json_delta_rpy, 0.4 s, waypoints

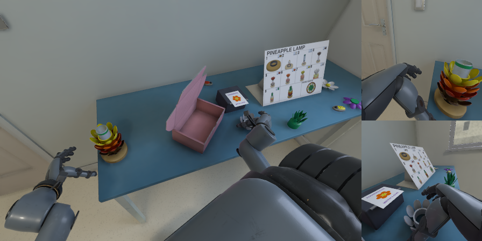R 335 -599 45, 64 -20 -74, -18 -98 10, 96, tips 17 -17 120, 29 110 121, 6 111 123, -18 111 118. L 537 91 85, 27 -63 -73, -95 -29 -10, 96, tips 17 19 119, 30 -112 120, 6 -114 121, -19 -113 118. Base. Head -35 50. Camera 113 -44 641, 53 -37 -77, -57 -82 0

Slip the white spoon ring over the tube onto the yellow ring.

{"right": {"position": {"x": 2.6, "y": -0.3, "z": -2.8}, "thumb": {"thumb_x": -0.1, "thumb_y": 0.3, "thumb_z": 0.2}, "index": {"index_x": 0.1, "index_y": -0.1, "index_z": 0.0}, "middle": {"middle_x": 0.0, "middle_y": 0.5, "middle_z": -0.6}, "ring": {"ring_x": -0.1, "ring_y": -0.6, "ring_z": 0.6}}, "left": {"position": {"x": 0.1, "y": -0.1, "z": 0.0}, "thumb": {"thumb_x": -0.7, "thumb_y": -0.1, "thumb_z": -0.4}, "index": {"index_x": 0.0, "index_y": 0.1, "index_z": 0.0}, "middle": {"middle_x": 0.0, "middle_y": 0.1, "middle_z": 0.1}, "ring": {"ring_x": -0.2, "ring_y": -0.4, "ring_z": 0.3}}, "head": {"pan": 0.2, "tilt": 0.0}}
